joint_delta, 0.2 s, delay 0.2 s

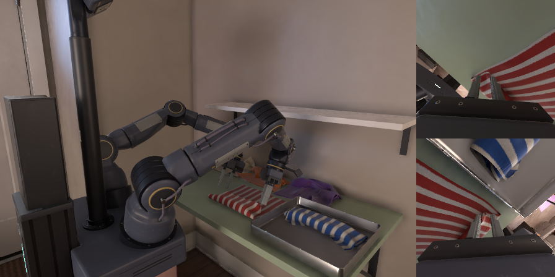R joints 13 58 22 67 -34 92 -116, 497 -218 46, -48 0 -88, -61 -71 34, 22. L joints -10 72 24 54 -27 93 -97, 496 -4 45, -48 0 -87, 62 -71 -34, 22. Torso joints 460. Base. Camera -248 -771 489, 64 74 -22, 76 -65 -1

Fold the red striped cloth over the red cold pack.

R491498495475492461531503 L490495484475482469525503 B500500500
